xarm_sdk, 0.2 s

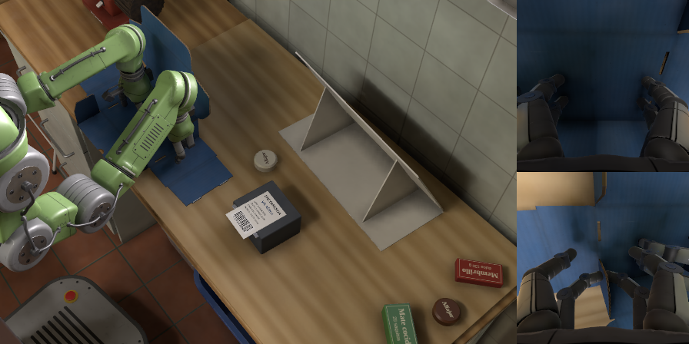R 494 -101 49, 5 24 -97, 16 96 24, 75, tips 18 -46 147, 18 46 147, -18 8 139, -18 -6 139. L 519 45 25, 1 0 -100, 18 98 0, 112, tips 18 64 147, 18 -64 147, -18 -64 146, -18 64 147. Base. Camera -92 -913 1298, 43 39 -82, 67 -75 0
right.set_servo_cartesian([494.3, -100.8, 48.7, 166.1, 0.3, 170.2])
right.set_gripper_position(508)
right.move_thumb(18.0, -45.6, 146.9)
right.move_index(18.4, 45.7, 146.7)
right.move_middle(-18.4, 7.7, 139.4)
right.move_ring(-18.4, -6.4, 139.1)
left.set_servo_cartesian([519.0, 45.0, 25.2, -179.9, 0.7, 169.9])
left.set_gripper_position(753)
left.move_thumb(18.4, 63.7, 146.6)
left.move_index(18.4, -64.0, 146.5)
left.move_middle(-18.4, -63.8, 146.1)
left.move_ring(-18.4, 64.1, 146.7)
base.move(0.0, 0.0, 0.0)

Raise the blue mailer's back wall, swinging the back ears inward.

right.set_servo_cartesian([491.9, -100.1, 37.7, 166.1, -0.3, 170.2])
right.move_thumb(18.0, -45.9, 146.9)
right.move_index(18.4, 45.7, 147.2)
right.move_middle(-18.4, -7.6, 130.6)
right.move_ring(-18.4, 8.5, 131.1)
left.set_servo_cartesian([516.3, 46.0, 7.2, -179.8, 0.1, 170.4])
left.set_gripper_position(653)
left.move_thumb(17.9, 62.7, 146.8)
left.move_index(18.4, -59.2, 148.5)
left.move_middle(-18.4, -64.2, 146.8)
left.move_ring(-18.4, 58.2, 148.6)
